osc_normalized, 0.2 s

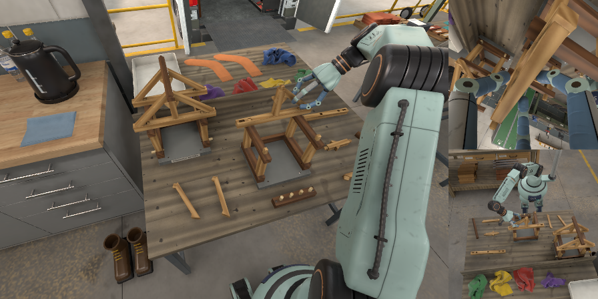R 528 -238 1046, 10 63 -77, -99 7 -7, 44, tips 0 -30 147, 26 15 146, -26 15 146. Base. Head -17 53. Camera 43 188 1526, 58 -18 -80, -30 -96 0

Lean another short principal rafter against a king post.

[-0.006, -0.042, 0.052, 0.000, 0.000, 0.000, 0.38, 0.000, 0.008, -0.002, 0.000, 0.000, 0.000, 0.000, 0.000, 0.000, 0.000, 0.000, 0.000, 0.000, 0.000]
